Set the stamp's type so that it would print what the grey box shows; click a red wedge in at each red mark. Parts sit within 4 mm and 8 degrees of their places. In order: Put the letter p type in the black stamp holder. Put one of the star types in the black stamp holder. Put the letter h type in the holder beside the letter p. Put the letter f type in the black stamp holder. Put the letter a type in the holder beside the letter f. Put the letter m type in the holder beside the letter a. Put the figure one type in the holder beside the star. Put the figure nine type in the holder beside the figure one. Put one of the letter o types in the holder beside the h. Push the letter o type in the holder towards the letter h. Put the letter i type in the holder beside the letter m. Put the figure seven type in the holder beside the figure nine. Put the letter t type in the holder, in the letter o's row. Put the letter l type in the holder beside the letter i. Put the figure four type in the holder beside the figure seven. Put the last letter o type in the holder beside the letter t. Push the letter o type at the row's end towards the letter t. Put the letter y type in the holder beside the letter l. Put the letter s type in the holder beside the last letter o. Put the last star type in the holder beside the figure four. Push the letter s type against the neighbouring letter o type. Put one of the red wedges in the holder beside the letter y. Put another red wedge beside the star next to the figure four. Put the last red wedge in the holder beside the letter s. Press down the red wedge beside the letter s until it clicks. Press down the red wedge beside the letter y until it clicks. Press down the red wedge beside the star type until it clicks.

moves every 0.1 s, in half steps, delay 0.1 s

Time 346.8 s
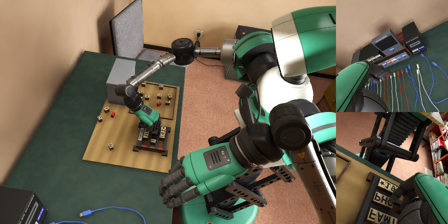C548 R507710419501600506595501470022t515521624i515573626m506544573r490540564l479539559e535652476 L527615306501600500598499519096t515512623i521394624m504394625r487393622l472396602e604622274

R554500639513564491500r500500502e585480636
R553500641512566489500i500499500
R553500641511566487500
R552506638510562488500
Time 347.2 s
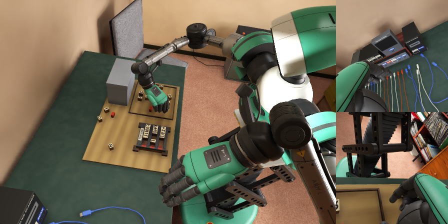C548 R517710444509599512576501435022t515521624i515573626m506544573r490540566l478539559e552648505 L528615307501600500598499519096t515512623i521394624m504394625r487393622l472396602e604622274

R548516631509558486500
R538520607508548489500
R525518573505534493500
R513512538503518496500
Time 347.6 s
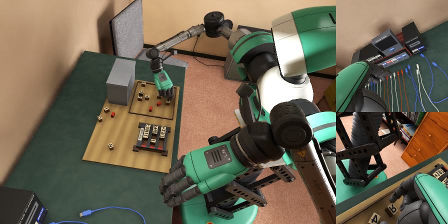C548 R528713472523597511540501408022t515521624i515573626m506544573r490540566l478539559e572640520 L528615307501600500598499519096t515512623i521394624m504394625r487393622l472396602e604622274

R506506515
hold
hold
Ri500498500
R499510498t500505500i500494500
